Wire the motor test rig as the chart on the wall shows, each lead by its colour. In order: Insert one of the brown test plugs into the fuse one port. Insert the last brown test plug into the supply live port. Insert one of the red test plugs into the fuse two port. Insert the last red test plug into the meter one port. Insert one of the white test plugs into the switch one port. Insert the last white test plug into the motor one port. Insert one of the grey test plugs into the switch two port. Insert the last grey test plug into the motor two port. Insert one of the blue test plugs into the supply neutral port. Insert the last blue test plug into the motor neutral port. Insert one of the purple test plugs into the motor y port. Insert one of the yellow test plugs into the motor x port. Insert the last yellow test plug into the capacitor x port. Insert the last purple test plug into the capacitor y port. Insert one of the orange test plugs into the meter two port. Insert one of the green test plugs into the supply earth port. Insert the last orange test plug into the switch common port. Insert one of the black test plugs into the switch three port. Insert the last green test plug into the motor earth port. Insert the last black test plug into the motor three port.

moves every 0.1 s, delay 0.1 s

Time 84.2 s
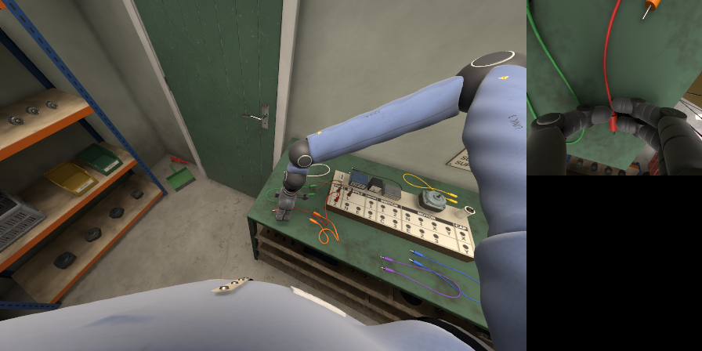C552 R520688343488599501490500401002t500485658i515505659m485513660e622546345

R498477499t500502499i500499500m500497499
R498470499t500503499i500498500e504477496
R499477500e505481496
R499491499i500498499
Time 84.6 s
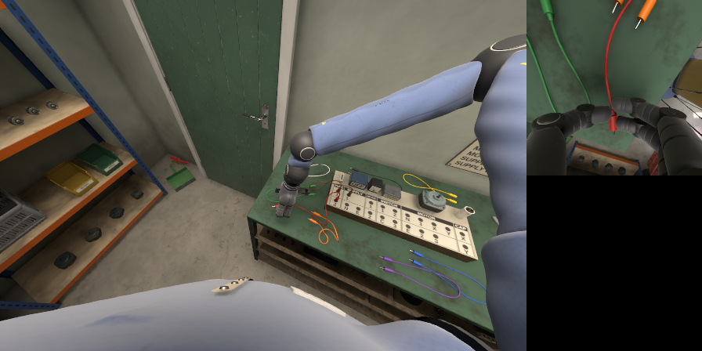C552 R520678343488599501490500401002t500484658i515505660m485513660e623538344

Rm500496499
hold
hold
hold
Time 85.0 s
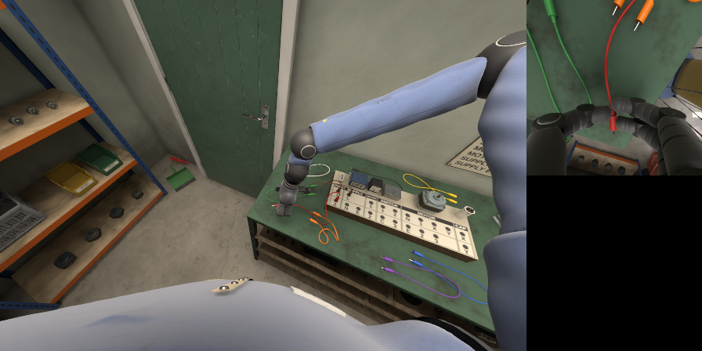C552 R520678343488599501490500401002t500484659i515505660m485513661e623538344

R499489499500502500500
R499476499500506500500
R499460499500510500500e508471491
R500447499500514500500e509460487
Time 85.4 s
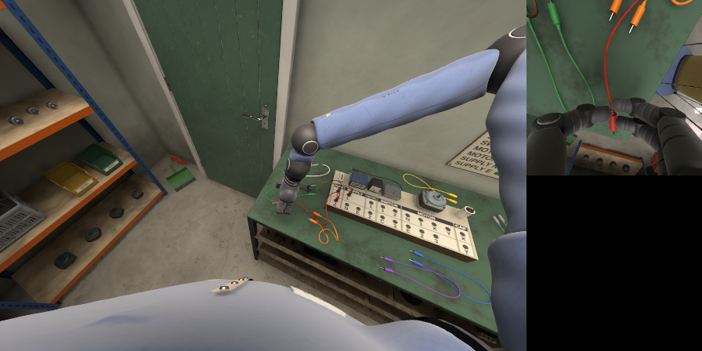C552 R520668342488599502481500402002t500484659i515505660m485513661e624530342

R503438499500519499500t500504498i500498499m500496498e511455483
R507436499500524499500t500505498i500497499e514454479
R514437499499530499500i500497498m500495497e520455473
R522439499499535499500t500506497i500496498e524457467
